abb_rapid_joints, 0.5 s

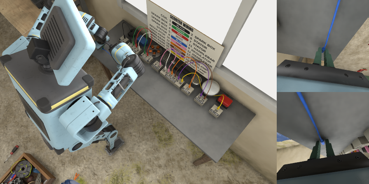R joints 109 -6 -123 77 91 -97 -7, 443 -73 16, 0 -64 -77, 100 0 0, 18. L joints 116 38 -122 108 78 -80 -17, 443 258 30, 0 33 -94, -100 0 0, 10. Torso joints 450. Base. Camera 80 -636 1189, 23 35 -91, 70 -71 -10
T_ROB_R: MoveAbsJ [109.3,-6.0,-123.4,77.1,90.7,-96.9,-6.7], vmax, fine, tool0;
T_ROB_R: g_MoveTo 17.6;
T_ROB_L: MoveAbsJ [116.2,37.5,-121.5,108.5,78.4,-80.2,-16.6], vmax, fine, tool0;
T_ROB_L: g_MoveTo 9.6;
Set_torso [450.2];
Set_base [0.0,0.0,0.0];

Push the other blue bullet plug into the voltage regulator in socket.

T_ROB_R: MoveAbsJ [109.4,-5.7,-123.2,77.5,90.6,-96.7,-6.5], vmax, fine, tool0;
T_ROB_R: g_MoveTo 0.0;
T_ROB_L: MoveAbsJ [116.3,37.8,-121.3,108.6,78.5,-80.1,-16.3], vmax, fine, tool0;
T_ROB_L: g_MoveTo 0.2;
Set_base [0.0,-0.2,0.0];
